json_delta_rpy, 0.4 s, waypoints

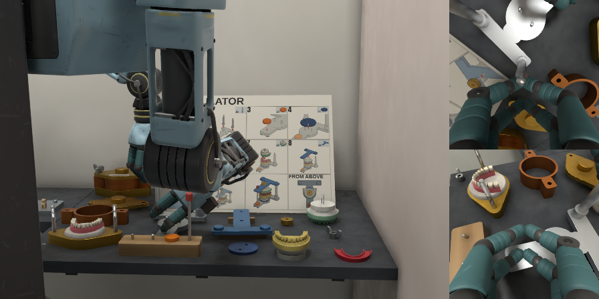R 313 95 40, -25 70 -67, 94 34 -1, 0, tips 19 -5 131, 19 8 130, -19 5 128, -19 -8 129. L 386 213 93, 0 0 -100, -98 21 0, 0, tips 19 3 126, 19 -6 128, -19 -4 130, -19 5 130. Base. Camera -428 -743 398, 73 65 -19, 66 -75 -1

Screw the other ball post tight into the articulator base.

{"right": {"position": {"x": -1.5, "y": 0.9, "z": -6.0}, "rotation": {"roll": 0.2, "pitch": 0.0, "yaw": 0.1}, "thumb": {"thumb_x": 0.0, "thumb_y": 1.1, "thumb_z": -1.0}, "index": {"index_x": 0.0, "index_y": -3.4, "index_z": -1.6}, "middle": {"middle_x": 0.0, "middle_y": 0.2, "middle_z": 0.1}, "ring": {"ring_x": 0.0, "ring_y": 2.4, "ring_z": 0.2}}, "left": {"position": {"x": 0.2, "y": -4.9, "z": 0.3}, "rotation": {"roll": 0.0, "pitch": -0.1, "yaw": -7.4}, "thumb": {"thumb_x": -0.2, "thumb_y": 9.0, "thumb_z": 5.1}, "index": {"index_x": 0.0, "index_y": -2.3, "index_z": 3.2}, "middle": {"middle_x": 0.0, "middle_y": 0.0, "middle_z": 1.0}, "ring": {"ring_x": 0.0, "ring_y": -1.0, "ring_z": 1.0}}, "base": {"forward": -0.2, "left": 0.0, "turn_left": 0.0}}
